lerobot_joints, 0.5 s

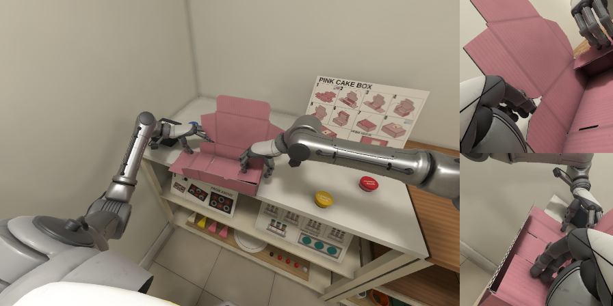R joints 78 31 -78 104 85 -45 -5, 552 127 940, -1 4 -100, -3 100 4, 61, tips 12 12 134, 25 89 135, 7 91 135, -11 90 131. L joints 16 35 20 94 88 -81 -50, 624 404 907, 29 -43 -86, -54 67 -52, 98, tips 9 6 133, 25 -105 137, 7 -112 136, -11 -113 131. Torso joints 730. Base. Head 25 43. Camera 127 36 1434, 66 30 -69, 42 -91 0
{"right_j1.pos": 78.1, "right_j2.pos": 30.8, "right_j3.pos": -78.2, "right_j4.pos": 103.6, "right_j5.pos": 85.3, "right_j6.pos": -45.1, "right_j7.pos": -5.2, "right_grip.pos": 59, "right_thumb_x.pos": 12.3, "right_thumb_y.pos": 12.4, "right_thumb_z.pos": 133.9, "right_index_x.pos": 25.1, "right_index_y.pos": 88.8, "right_index_z.pos": 135.5, "right_middle_x.pos": 6.7, "right_middle_y.pos": 91.2, "right_middle_z.pos": 134.7, "right_ring_x.pos": -11.3, "right_ring_y.pos": 89.5, "right_ring_z.pos": 131.3, "left_j1.pos": 16.4, "left_j2.pos": 34.8, "left_j3.pos": 20.2, "left_j4.pos": 94.0, "left_j5.pos": 87.7, "left_j6.pos": -80.7, "left_j7.pos": -50.0, "left_grip.pos": 94, "left_thumb_x.pos": 9.4, "left_thumb_y.pos": 5.5, "left_thumb_z.pos": 133.4, "left_index_x.pos": 24.6, "left_index_y.pos": -105.1, "left_index_z.pos": 136.5, "left_middle_x.pos": 6.5, "left_middle_y.pos": -112.2, "left_middle_z.pos": 135.8, "left_ring_x.pos": -11.4, "left_ring_y.pos": -113.2, "left_ring_z.pos": 131.3, "t1.pos": 730.0, "forward.pos": 0.0, "left.pos": 0.0, "turn_left.pos": 0.0, "pan.pos": 24.5, "tilt.pos": 43.2}

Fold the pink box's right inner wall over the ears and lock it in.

{"right_j1.pos": 77.1, "right_j2.pos": 27.3, "right_j3.pos": -80.4, "right_j4.pos": 98.7, "right_j5.pos": 84.3, "right_j6.pos": -45.9, "right_j7.pos": -8.4, "right_grip.pos": 47, "right_thumb_x.pos": 13.3, "right_thumb_y.pos": 20.4, "right_thumb_z.pos": 133.8, "right_index_x.pos": 25.1, "right_index_y.pos": 82.6, "right_index_z.pos": 135.5, "right_middle_x.pos": 6.7, "right_middle_y.pos": 86.6, "right_middle_z.pos": 135.7, "right_ring_x.pos": -11.3, "right_ring_y.pos": 81.1, "right_ring_z.pos": 131.3, "left_j1.pos": 16.2, "left_j2.pos": 33.6, "left_j3.pos": 20.7, "left_j4.pos": 92.5, "left_j5.pos": 88.8, "left_j6.pos": -80.2, "left_j7.pos": -52.1, "left_grip.pos": 95, "left_thumb_x.pos": 9.5, "left_thumb_y.pos": 6.8, "left_thumb_z.pos": 133.4, "left_index_x.pos": 23.7, "left_index_y.pos": -105.7, "left_index_z.pos": 136.5, "left_middle_x.pos": 6.6, "left_middle_y.pos": -113.1, "left_middle_z.pos": 135.9, "left_ring_x.pos": -11.4, "left_ring_y.pos": -113.2, "left_ring_z.pos": 131.3, "t1.pos": 729.3, "forward.pos": 0.0, "left.pos": 0.0, "turn_left.pos": 0.0, "pan.pos": 24.4, "tilt.pos": 43.2}
